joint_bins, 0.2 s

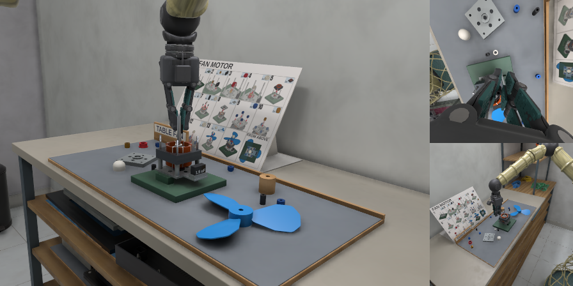R joints 131 27 44 99 -55 -65 2, 760 -121 144, 0 0 -100, 73 -68 0, 11. Torso joints 518. Camera 52 -647 326, 83 50 -26, 52 -85 3

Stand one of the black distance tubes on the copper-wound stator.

128 128 128 128 128 129 128 18 128
